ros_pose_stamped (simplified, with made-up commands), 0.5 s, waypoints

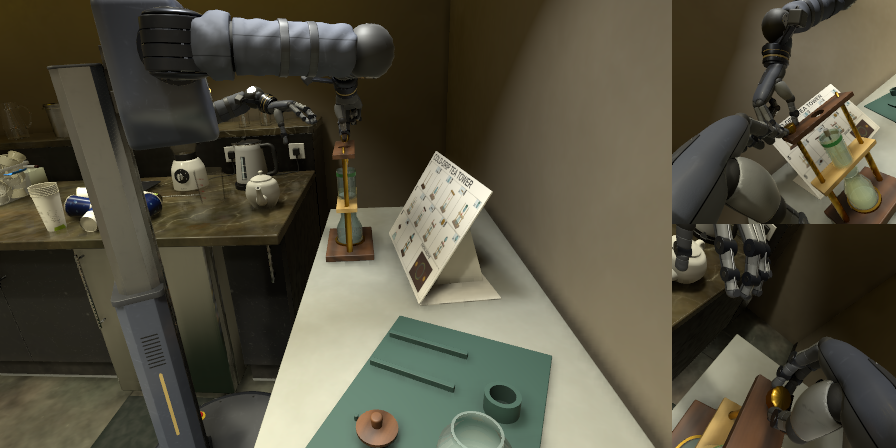R 510 116 1182, 0 0 -100, 45 89 0, 18, tips 14 29 124, 24 61 125, 6 63 124, -10 41 58, -22 41 53. L 405 256 1191, 20 -52 -83, -53 65 -54, 96, tips 15 12 123, 21 -106 124, 4 -106 125, -13 -107 122, -28 -104 102. Camera 27 -992 1383, 34 86 -37, 92 -39 -7
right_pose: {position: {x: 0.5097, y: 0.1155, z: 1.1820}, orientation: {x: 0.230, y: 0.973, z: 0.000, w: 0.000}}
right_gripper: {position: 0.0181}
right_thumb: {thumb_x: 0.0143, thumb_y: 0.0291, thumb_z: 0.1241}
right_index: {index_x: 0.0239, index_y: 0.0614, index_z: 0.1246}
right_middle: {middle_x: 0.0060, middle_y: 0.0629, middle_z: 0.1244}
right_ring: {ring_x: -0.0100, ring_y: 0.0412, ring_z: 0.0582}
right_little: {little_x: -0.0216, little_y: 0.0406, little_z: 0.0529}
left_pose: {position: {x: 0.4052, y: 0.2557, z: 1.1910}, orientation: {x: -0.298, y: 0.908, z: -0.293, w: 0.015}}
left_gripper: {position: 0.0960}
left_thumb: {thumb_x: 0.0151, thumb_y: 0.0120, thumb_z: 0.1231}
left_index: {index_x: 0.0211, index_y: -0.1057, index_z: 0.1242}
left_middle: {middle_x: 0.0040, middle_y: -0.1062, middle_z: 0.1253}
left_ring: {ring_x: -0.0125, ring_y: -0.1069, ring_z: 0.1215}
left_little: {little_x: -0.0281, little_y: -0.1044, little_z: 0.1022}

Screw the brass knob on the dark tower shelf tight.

right_pose: {position: {x: 0.5109, y: 0.1157, z: 1.1820}, orientation: {x: 0.636, y: 0.772, z: -0.003, w: -0.001}}
right_gripper: {position: 0.0034}
right_thumb: {thumb_x: 0.0179, thumb_y: 0.0499, thumb_z: 0.1171}
right_index: {index_x: 0.0220, index_y: 0.0529, index_z: 0.1219}
right_middle: {middle_x: 0.0060, middle_y: 0.0552, middle_z: 0.1216}
right_ring: {ring_x: -0.0100, ring_y: 0.0415, ring_z: 0.0569}
right_little: {little_x: -0.0215, little_y: 0.0411, little_z: 0.0515}
left_pose: {position: {x: 0.4053, y: 0.2565, z: 1.1905}, orientation: {x: -0.299, y: 0.908, z: -0.293, w: 0.015}}
